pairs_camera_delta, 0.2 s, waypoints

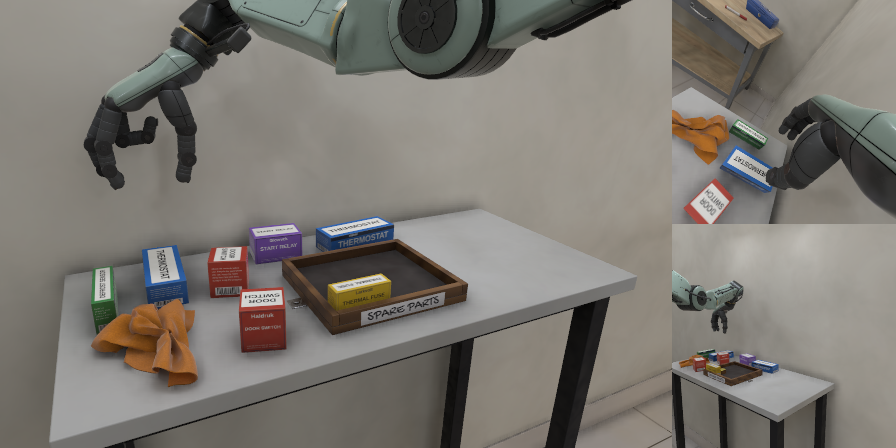R -253 -71 661, -4 94 34, -92 10 -37, 65, tips 19 14 149, 31 98 150, 8 99 150, -13 48 80. Camera 339, 1 -94 -35

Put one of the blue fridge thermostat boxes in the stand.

position x=+0 y=+25 z=+9 thumb thumb_x=+0 thumb_y=+0 thumb_z=+0 index index_x=+0 index_y=+0 index_z=+0 middle middle_x=+0 middle_y=+0 middle_z=+0 ring ring_x=+0 ring_y=+0 ring_z=+0
